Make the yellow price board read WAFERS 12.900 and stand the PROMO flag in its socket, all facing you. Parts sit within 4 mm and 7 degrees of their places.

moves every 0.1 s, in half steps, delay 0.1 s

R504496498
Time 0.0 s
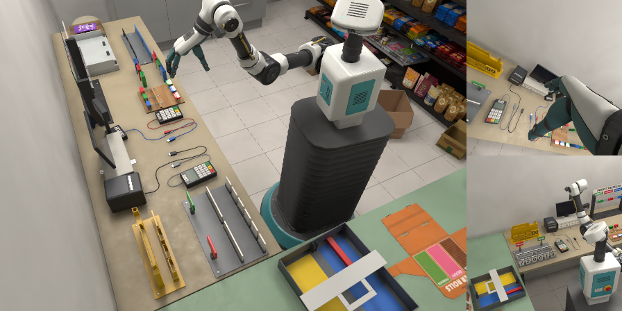C549 R465668489500600500404500471096t515488623i521606624m504606625r487607622l472604602e529683516

hold
Ri501500500r500489501l500498501
Ri502500500m501500500r500458494l502476507
Rm502500500r502437467l506446496
Rm502500500r503452448l507440467
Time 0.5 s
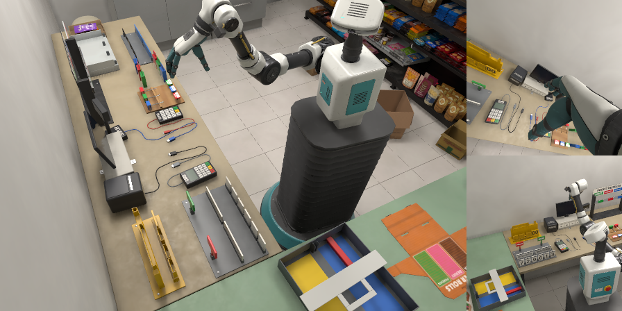C549 R465668489500600500404500471096t515488623i523605624m505606625r488560612l475574609e529683516

Ri501500500l504464455
Rl501491466
Rl500501486
Rr500500495
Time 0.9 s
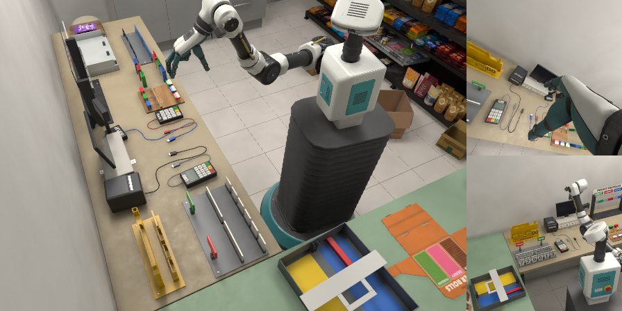C549 R465667489500600500404500471096t515488623i524605624m506606625r490540571l478538563e529683516

R504490500l501501497
R506476499r500500498e504478503
R507456501r500500499e507458505
R507440501499500503500e510442506
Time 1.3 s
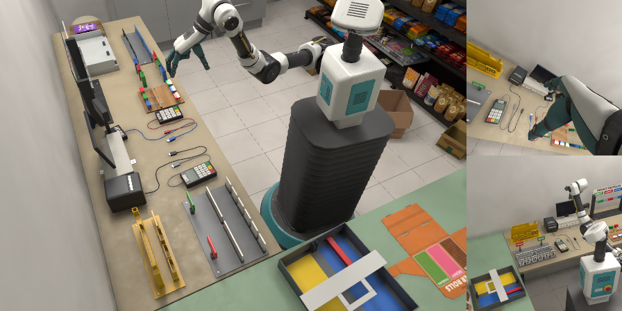C549 R465663489500600500404500471096t515488623i524605624m506606625r490540567l479539559e530678516

R504442500e508440507
R501450497e508442507
R499458498e506448506
R498466496e505458504
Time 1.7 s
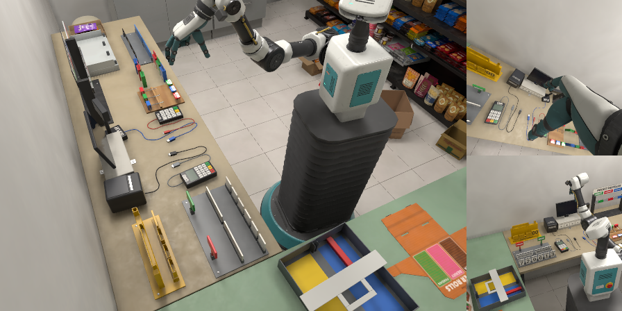C549 R466653489499600500404499471096t515488623i524605624m506606625r490540566l479539559e532666518

R501478497e504472500
R501490497502500499500
R504496498
hold
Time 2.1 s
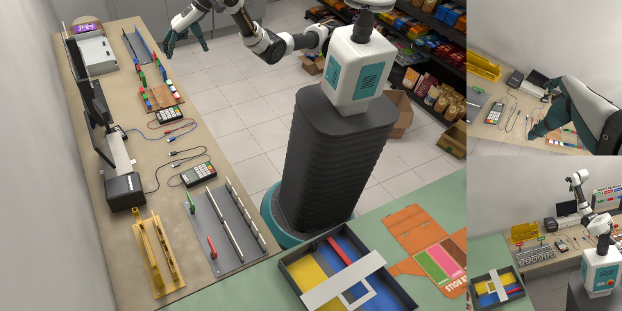C549 R465649489500600500404500471096t515488623i524605624m506606625r490540566l479539559e532662518

hold
hold
B500500501
B500498505
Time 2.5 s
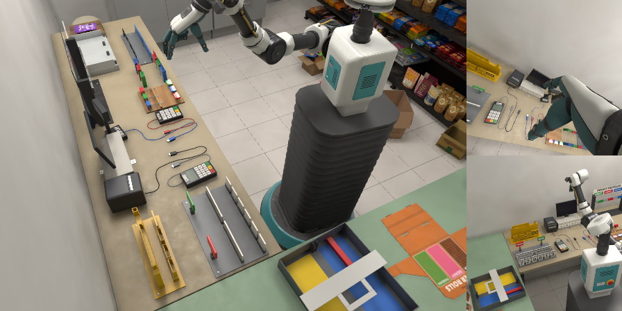C549 R465650489500600500404500471096t515488623i524605624m506606625r490540566l479539559e532662518

B500496511
B500494519
B500492526
B500490532
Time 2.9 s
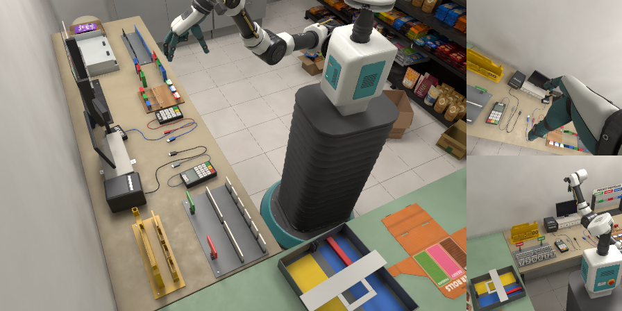C549 R466650483500600501406500466096t515488623i524605624m506606625r490540566l479539559e532662516

B500488538
B499486544
B499484551
B500483556
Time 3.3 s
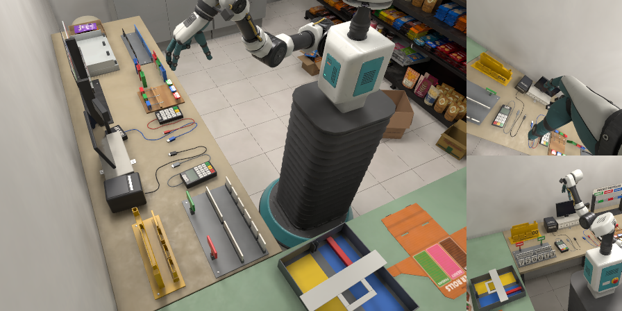C549 R470650473500600501410500456096t515488623i524605624m506606625r490540566l479539559e533662511

B501481562
B501479566
B500478570
B500477574
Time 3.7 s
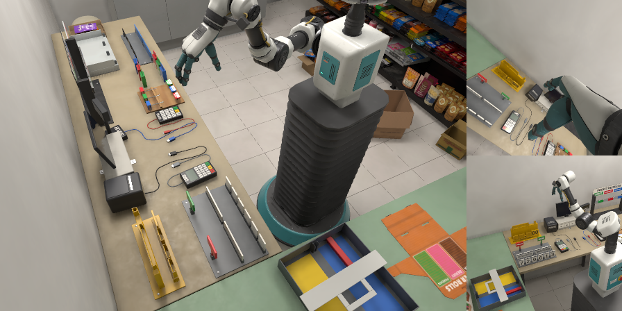C549 R480650455500600501420500440096t515488623i524605624m506606625r490540566l479539559e534662504

B501476578
B501475581
B501474583
B500473584
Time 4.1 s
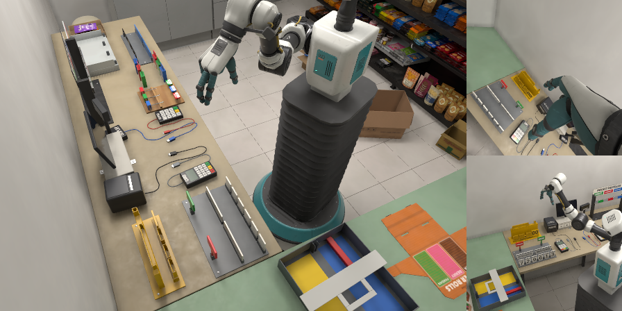C549 R499650434500600501438500421096t515488623i524605624m506606625r490540566l479539559e538662496

B501473586
B501473587
B501473587
B501473587
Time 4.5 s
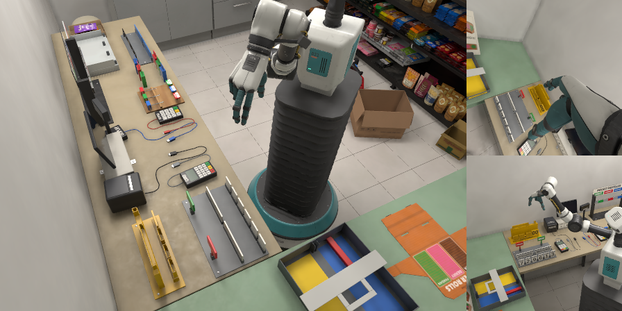C549 R519649420500600500457500410096t515488623i524605624m506606625r490540566l479539559e544662488

B501473586
B501474584
B500475582
B500476579
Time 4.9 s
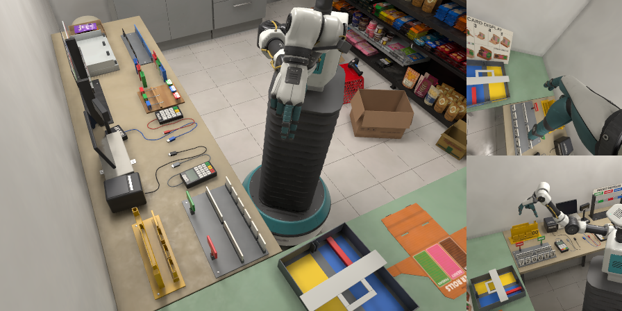C549 R547650410500600500484500401096t515488623i524605624m506606625r490540566l479539559e551662483

B500476575
B501477572
B501478568
B500480563
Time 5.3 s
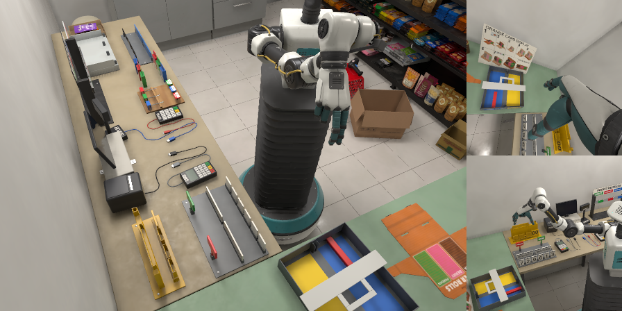C549 R568649408500600500503500400096t515488623i524605624m506606625r490540566l479539559e559662480

B500482558
B500484554
B500485548
B500487541
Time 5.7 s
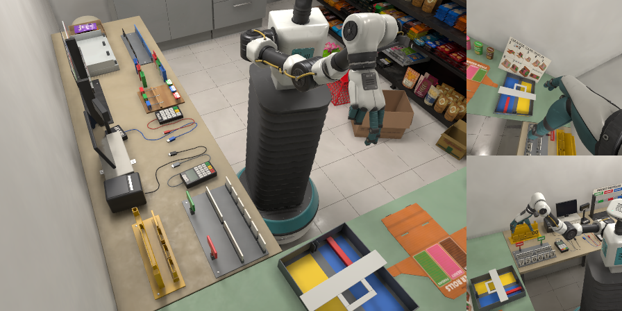C549 R588650409499600500521500402096t515488623i524605624m506606625r490540566l479539559e565662478

B500489534
B500492528
B500494521
B500496514
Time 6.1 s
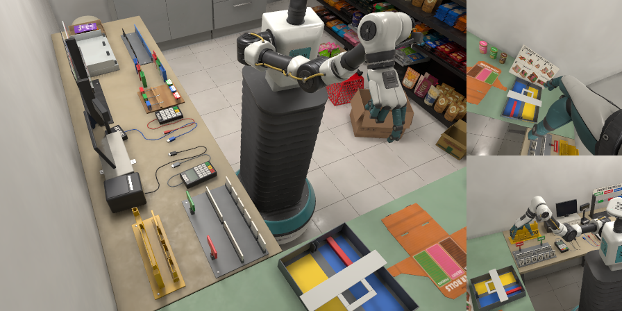C549 R597650411500600500530500405096t515488623i524605624m506606625r490540566l479539559e568662478

B500497507
hold
hold
hold
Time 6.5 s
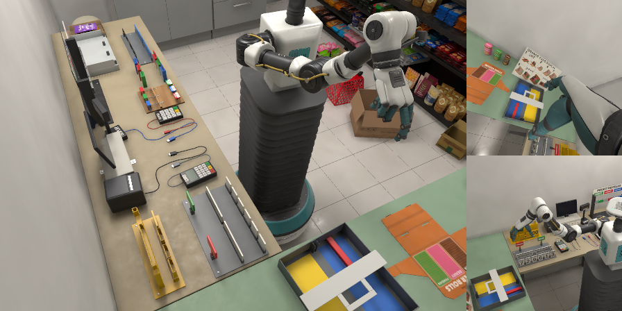C549 R598649411500600500531500405096t515488623i524605624m506606625r490540566l479539559e568662478

hold
E498500
E484501
E460502
E429504
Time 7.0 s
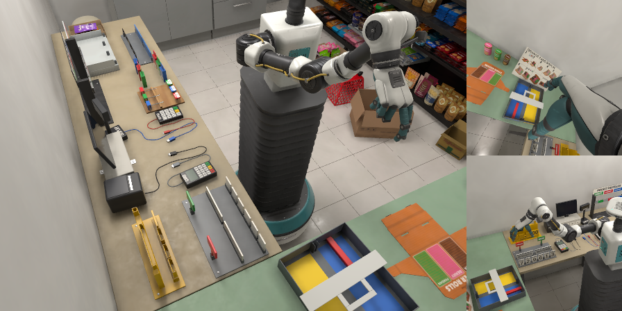C549 R598650411500600500531500405096t515488623i524605624m506606625r490540566l479539559e568662478

E398506
E371508
E352509
E339510
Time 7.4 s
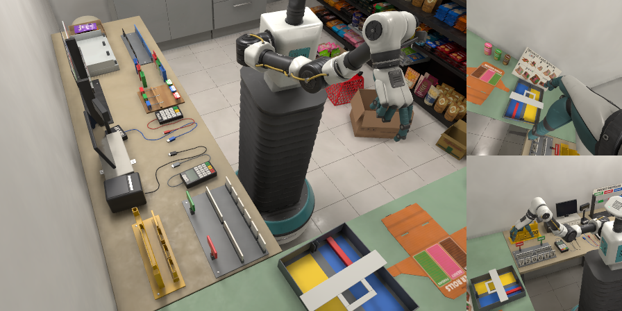C549 R598650411500600500531500405096t515488623i524605624m506606625r490540566l479539559e568662478

E336510
E341509
E355508
E377507
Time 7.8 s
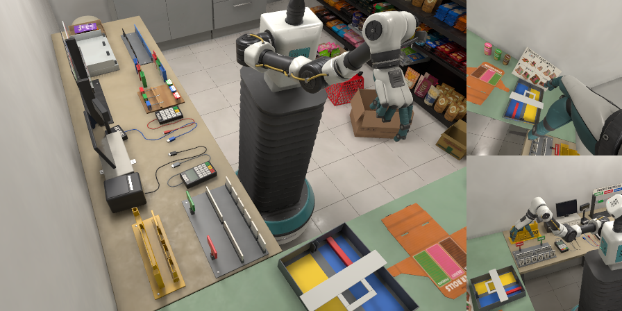C549 R598650411500600500531500405096t515488623i524605624m506606625r490540566l479539559e568662478

E407506
E441504
hold
hold
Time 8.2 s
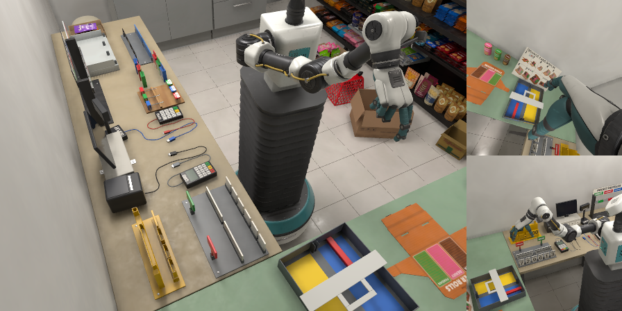C549 R598650411500600500531500405096t515488623i524605624m506606625r490540566l479539559e568662478

hold
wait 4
R501498502
R498502501500502500500
R494510496501506497500
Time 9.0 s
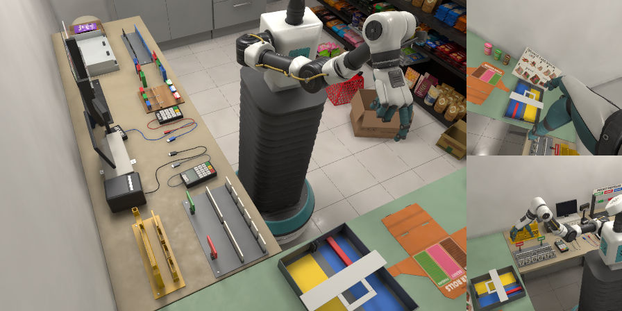C549 R598650411500600500530500405096t515488623i524605624m506606625r490540566l479539559e568663478

R488518490502512495500
R481526485504516494500
R477534480505520493500
R471542477507524492500
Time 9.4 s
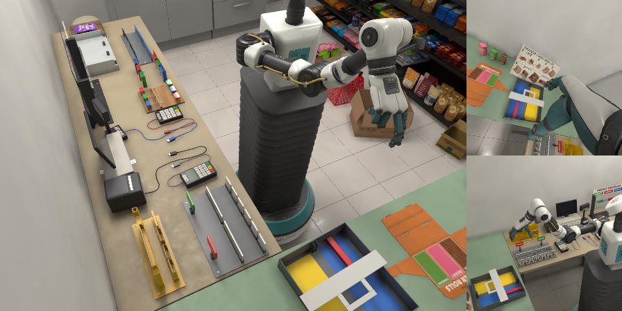C549 R594656407504600502520502402096t515488623i524605624m506606625r490540566l479539559e567668476

R465552475508528489500
R460560473508532489500
R453568472508536489500
R446574473506540490500
